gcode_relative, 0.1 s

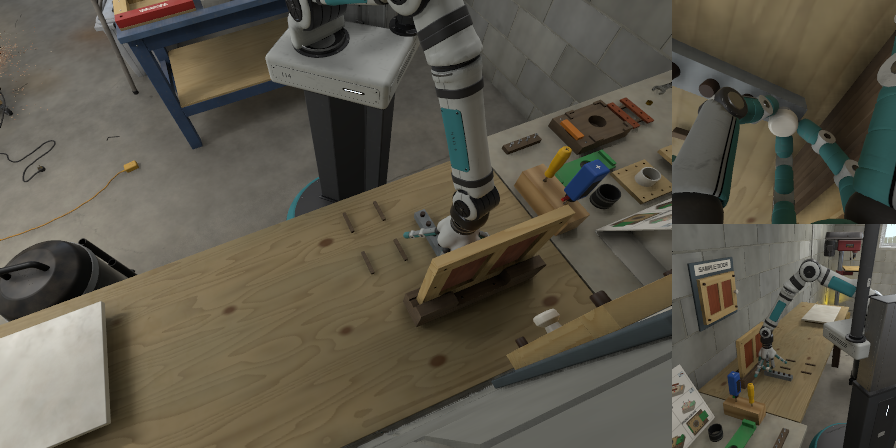R 342 473 46, 0 0 -100, 95 30 0, 26, tips 0 -22 147, 113 -37 129, 12 17 147, -12 17 146, -113 -37 129. Base. Camera 805 416 906, -43 -26 -86, -41 91 -7

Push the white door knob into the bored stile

G91 G1 X0.0 Y0.0 Z0.0 A0.0 B0.0 C0.0 S21.4
M100 (thumb) 0.0 2.0 -1.9
M100 (index) -1.9 0.7 2.4
M100 (middle) -0.5 -1.6 -1.0
M100 (ring) 1.4 -2.0 -1.2
M100 (little) 1.2 0.8 1.1
